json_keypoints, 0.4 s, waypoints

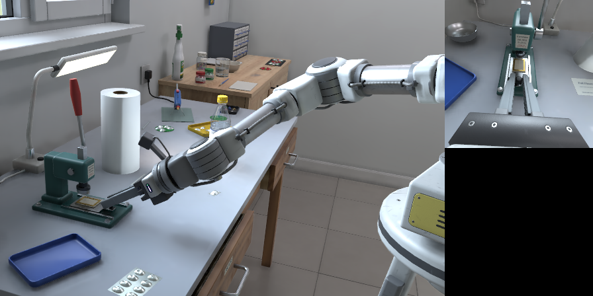R 614 323 38, 77 32 -55, 38 -93 0, 15. Camera -103 848 494, 59 -72 -35, -75 -65 7
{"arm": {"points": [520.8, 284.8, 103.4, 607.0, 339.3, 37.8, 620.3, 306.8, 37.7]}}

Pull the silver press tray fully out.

{"arm": {"points": [469.2, 263.8, 103.5, 556.5, 315.7, 37.9, 567.5, 288.9, 37.7]}}
